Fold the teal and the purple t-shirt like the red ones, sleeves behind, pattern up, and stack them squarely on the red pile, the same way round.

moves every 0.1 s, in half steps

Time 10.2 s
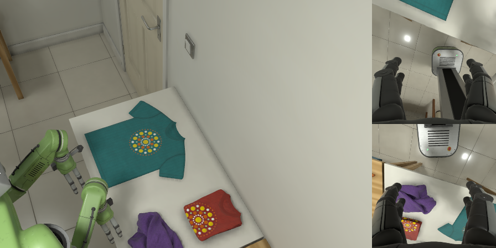C553 R442864408500600500430500572126t518426647i518574647m482574647r482426647e424829338 L401864457500600500570500428126t518574647i518426647m482426647r482574647e349828406

hold
B501502499
B504508496
B509516492
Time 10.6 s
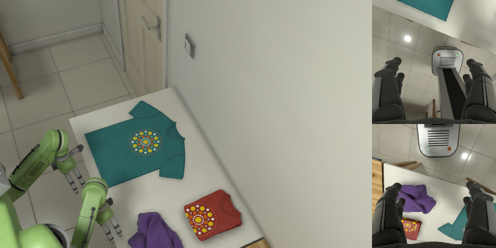C553 R442864409500600500431500572126t518426647i518574647m482574647r482426647e423829340 L401864458500600501569501428126t518574647i518426647m482426647r482574647e349828408

B514525488
B519533484
R498500510 L498504510 B522540480
B526546477
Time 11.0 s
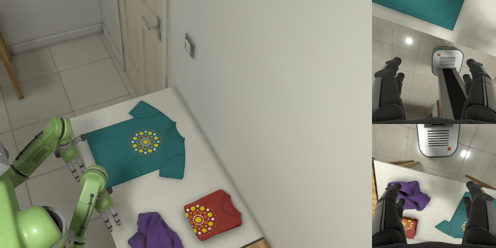C553 R440864422500600500435500576126t518426647i518574647m482574647r482426647e419829352 L401864474500600500565500424126t518574647i518426647m482426647r482574647e348828423

B529551474
B532555472
B533558471
B535560470
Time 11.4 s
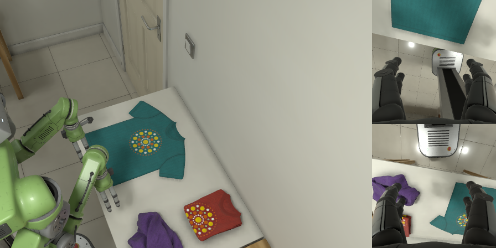C553 R438864443500600500441500581126t518426647i518574647m482574647r482426647e411829374 L404864498500600500559500419126t518574647i518426647m482426647r482574647e346828451

B536561469
B536562468
B535561469
B534559470
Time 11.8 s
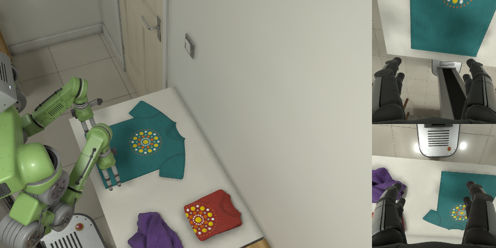C553 R438864467500600500449500586126t518426647i518574647m482574647r482426647e405829400 L409864525500600500551500414126t518574647i518426647m482426647r482574647e348828483

B531555472
B529551474
B526545477
B522539480
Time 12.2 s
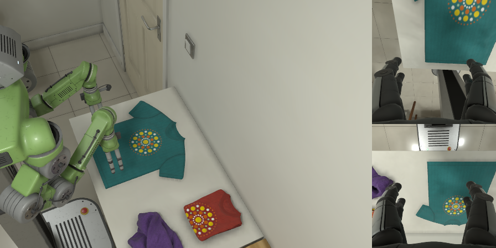C553 R440864486500600500455500589126t518426647i518574647m482574647r482426647e402829422 L416864545500600500545500411126t518574647i518426647m482426647r482574647e351828509

B518533484
B514525488
B510517491
B505509495
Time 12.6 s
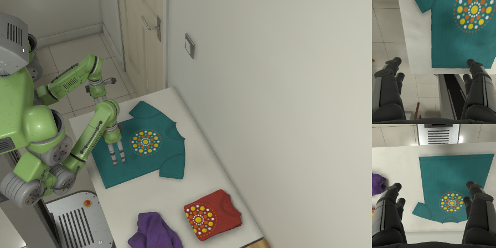C553 R441864494500600500458500591126t518426647i518574647m482574647r482426647e401829433 L419864555500600500542500409126t518574647i518426647m482426647r482574647e353828522

R499500493
hold
hold
hold
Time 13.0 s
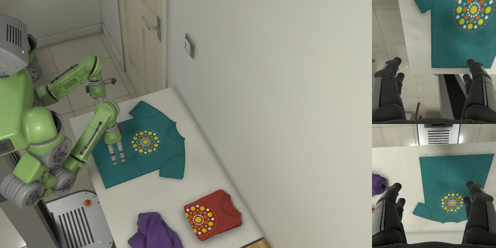C553 R441864493500600500458500591126t518426647i518574647m482574647r482426647e401829434 L419864554500600500542500409126t518574647i518426647m482426647r482574647e354828523

hold
Lt500499500i500501500m500501500r500499500
R500500500500498500500t500506500i500494500m500494500r500506500 Lt500494500i500506500m500506500r500494500
R501500498t500512500i500489500m500489500r500511500 Lt500488500i500512500m500512500r500488500
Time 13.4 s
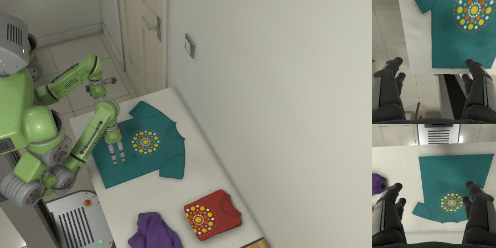C553 R442864494500600500458500591124t518430647i518570647m482570647r482430647e401829434 L419864554500600500542500409124t518570647i518430647m482430647r482570647e354828523

R503500497500494500500t500511500i500489500m500489500r500511500 L503498499t500489500i500512500m500512500r500489500
R505498498500490500500t500509499i500490499m500490499r500510499 Lt500491500i500511500m500511500r500489500e507506503
R507498499500488500500t500506500i500489500m500489500r500511500 L504500502t500494500i500511500m500511500r500489500
R509500500500484500500t500505500i500489500m500489500r500511500 L505500503t500495500i500511500m500511500r500489500
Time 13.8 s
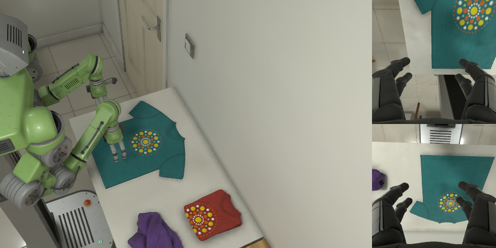C553 R443864493500600500451500587097t518442647i518555647m482555647r482445647e402829435 L420864555500600500542500409096t518558647i518445647m482445647r482555647e355829524

R513500501500480500500t500505500i500488500m500488500r500512500 L509500504t500495500i500511500m500511500r500489500
R515500500500478500500t500507500i500489500m500489500r500511500 L509500504t500493500i500511500m500511500r500489500
R518500499500476500500t500508500i500489500m500489500r500511500e507506510 L511500505t500492500i500511500m500511500r500489500
R520500500501472498500t500508500i500488500m500488500r500512500e508510510 L513500506t500491500i500512500m500512500r500488500e507500503
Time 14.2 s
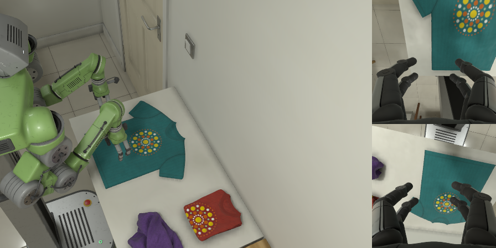C553 R446864494500600500437500578075t518451647i518542647m482542647r482458647e403829436 L422864556500600500542500409074t518549647i518459647m482459647r482542647e357829525

R519500502501470498500t500509500i500488500m500488500r500512500 L514502504t500491500i500512500m500512500r500488500
R520500500500468500500t500509500i500490500m500490500r500510500 L515500505t500491500i500505500m500505500r500494500
R522502501500468500500t500509500i500495500m500495500r500505500 L515502507500498500500t500492500i500505500m500505500r500495500
R521502503500470500500t500511500i500497500m500497500r500503500 L515502507t500489500i500504500m500504500r500496500
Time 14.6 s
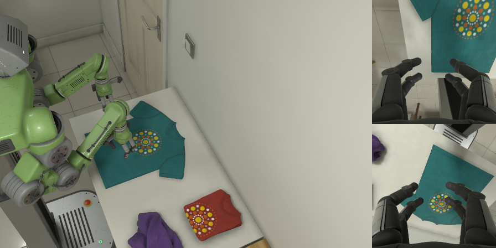C553 R451865494500600500421500561054t518462647i518532647m482532647r482468647e404828439 L426865557500600500542500409055t518538647i518467647m482467647r482533647e360828526

R522502504501470498500t500503500i500494499m500494499r500506499 L515502507t500497500i500507499m500507499r500493499
R521504503500468500500t500511498i500480495m500480495r500520495e512508512 L517502506t500487497i500521494m500521494r500478494e509500504
R521504503500468500500t500504500i500500499m500500499r500500499e513510515 L517504506t500496500i500501500m500501500r500499500
R521504503500470500500i500506501m500506501r500494501 L517502506t500498500i500495501m500495501r500505501
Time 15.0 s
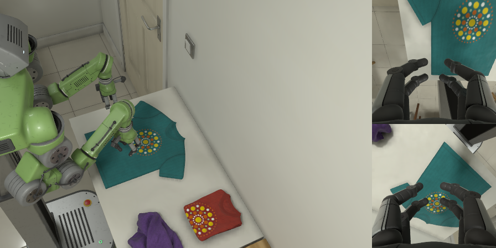C553 R456866495499600500409500541036t518471646i518523645m482523645r482477645e407829442 L429866559500600500542500409035t518528646i518478645m482478645r482522645e363828528

R522504506501470498500i500510502m500510502r500490502 L517504506
R522502506501468498500 L517504506r500505501
R522504506500468500500 L516504508
R522504506500468500500 L518504508
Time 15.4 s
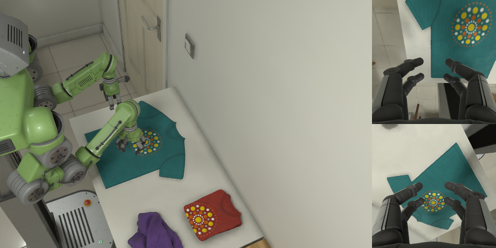C553 R461867496499600500402499519044t518470647i518530646m482530646r482470646e410829444 L433867560500600500542500409043t518530646i518471646m482471646r482529647e367829529

R522504506501468498500 L519506507
R522504506501470498500 L519506507
R522506506500470500500 L519504507
R522506506500468500500 L519504507
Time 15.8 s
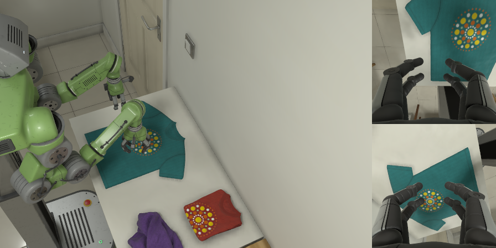C553 R466868498499600500400499496044t518470647i518530646m482530646r482470646e413828447 L438868562500600500542500409043t518530646i518471646m482471646r482530647e371830531

R521506507501468498500 L519506507
R523508508501470498500 L519508507
R523508508500470500500 L519506507
R523508508500468500500 L519508507
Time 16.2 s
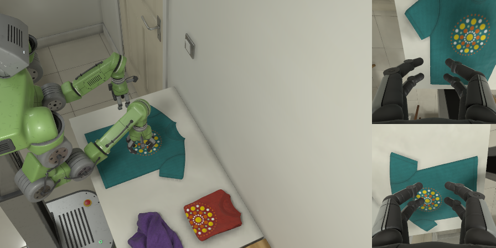C553 R471870500499600499404499473044t518470647i518530646m482530646r482470646e416828449 L442870564499600500542500409043t518530646i518471646m482471646r482530647e375831533

R523506508501468498500 L521508507
R523508508501468498500 L521508507500498500500
R523508508500470500500 L521508507e518496508
R523508508500470500500 L522508506e516494508
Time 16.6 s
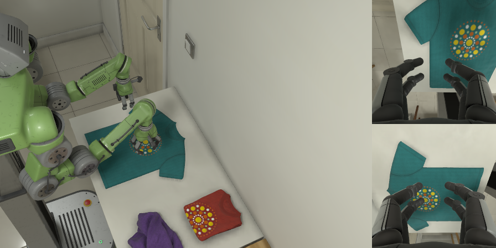C553 R476872502499600499412499452044t518470647i518530646m482530646r482470646e420827452 L447872565499600500543500410043t518530646i518471646m482471646r482530647e380831535

R523508508503468499500 L523508506501500498500e518498508
R523510508503468499500 L521510507e518502508
R524510509501470498500 L523508508e518498508
R522510510500470500500 L523510508e520498509
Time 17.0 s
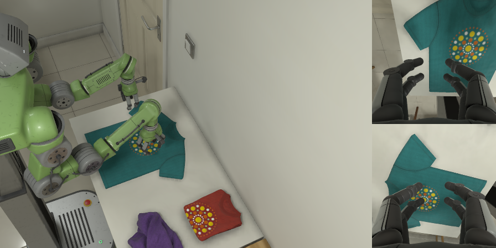C553 R481874504500600500426500433044t518470647i518530646m482530646r482470646e423826455 L452874567499600500543500410043t518530646i518471646m482471646r482530647e384831537

R522510510500468500500 L523512508e520498509
R524510511501468498500 L523512508e520498509
R524512511501468498500e520510514 L523510506e511496505
R524512511501468498500 L522512506
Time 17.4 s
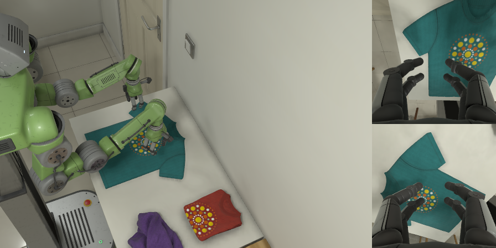C553 R487877507500600500444499417044t518470647i518530646m482530646r482470646e428827458 L458877569500600500543500410043t518530646i518471646m482471646r482530647e388830538

R524510509501470498500 L523510506
R524510509500470500500 L523512506
R524514511500468500500 L523512508
R524512511501468498500 L524512509
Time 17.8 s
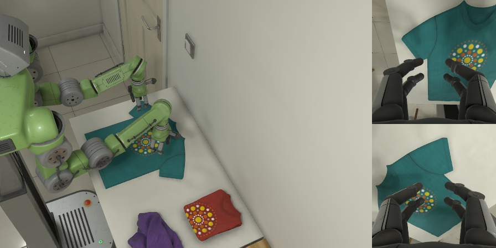C553 R492880509500600499464499407044t518470647i518530646m482530646r482470646e432826461 L463880571499600500543500410043t518530646i518471646m482471646r482530647e393830540

R524512511501470498500 L524514509
R524514511500470500500 L523514506
R524514511502468501500 L523514506
R525514512503468499500 L523514506
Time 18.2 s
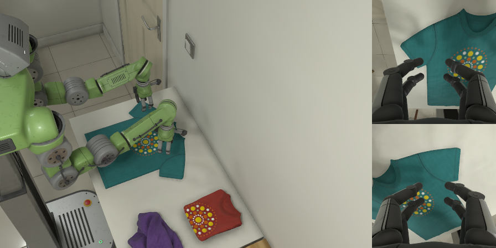C553 R498883512499600500487500401044t518470647i518530646m482530646r482470646e437825464 L468883573499600500543500410043t518530646i518471646m482471646r482530647e398830542

R525518512501468498500 L525518507
R523522513501470498500 L525522507
R524528515501470498500 L527530508
R524536515500470500500 L527536508
